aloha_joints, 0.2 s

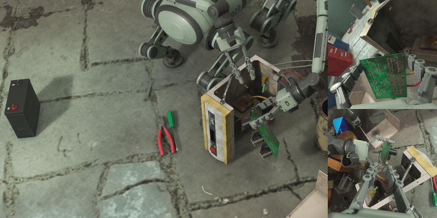R joints 43 -15 -89 81 -151 60 63, 345 378 362, 18 58 -80, 59 -71 -39, 28. L joints -24 38 18 73 113 -60 -134, 402 447 242, 63 -57 -53, -78 -45 -44, 110. Torso joints 24. Camera 1375 1085 1668, -44 -49 -76, -65 75 -11
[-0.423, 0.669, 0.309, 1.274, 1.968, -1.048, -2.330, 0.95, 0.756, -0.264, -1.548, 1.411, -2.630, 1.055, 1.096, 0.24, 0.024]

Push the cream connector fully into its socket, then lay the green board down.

[-0.436, 0.699, 0.255, 1.312, 1.860, -0.924, -2.171, 0.87, 0.775, -0.236, -1.528, 1.498, -2.611, 1.117, 1.113, 0.59, 0.025]
